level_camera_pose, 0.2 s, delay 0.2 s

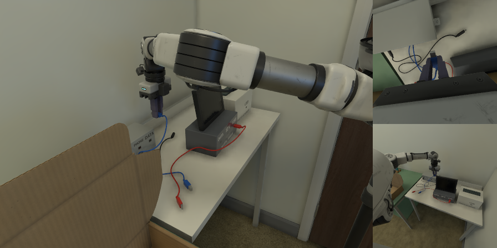R -116 360 777, -4 100 1, 55 1 84, 14. Base. Camera 520, -2 46 89, 100 4 0
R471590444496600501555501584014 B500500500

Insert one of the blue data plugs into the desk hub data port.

R470606442498600501554500584005
